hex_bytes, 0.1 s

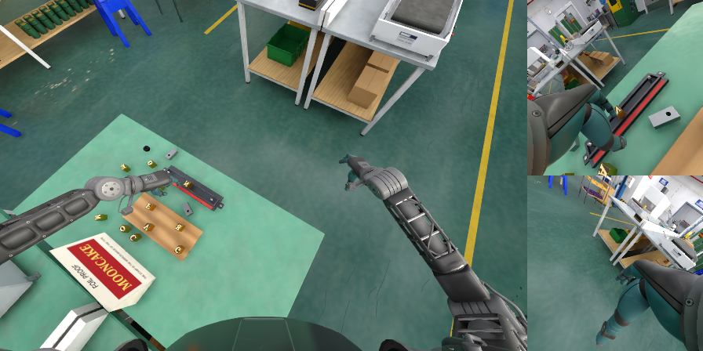R 330 665 263, 0 100 0, 0 0 100, 96, tips 15 -12 123, 21 106 124, 4 106 125, -13 107 122. L -375 686 207, -2 100 0, -75 -1 -66, 28, tips 15 -17 125, 15 -77 126, 6 -44 74, -10 -40 66. Camera 1565, 0 93 36, 100 0 0

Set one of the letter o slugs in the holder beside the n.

80180080080080080000080080080080080080080080080080080080080F8F77FD8007F9952B54800800800800800800800800800800800800
